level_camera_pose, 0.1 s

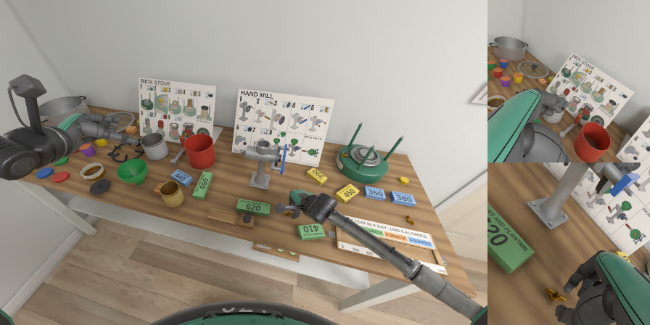R 180 623 354, -1 100 -1, -3 1 100, 9, tips 15 29 124, 15 64 125, 6 43 75, -10 40 66, -21 40 59. L -303 282 387, 58 57 58, 71 1 -71, 96, tips 15 12 123, 21 -106 124, 4 -106 125, -13 -107 122, -28 -104 102. Base. Head 0 46. Camera 649, 0 72 70, 100 0 0
R545656338499600499497501600009t500500500i500500500m500500500r500500500l500500500 L424571347558557558571501429096t500500500i500500500m500500500r500500500l500500500 B500500500 E500500

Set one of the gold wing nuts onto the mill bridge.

R545656338499600500496500600009r499500500l501500500
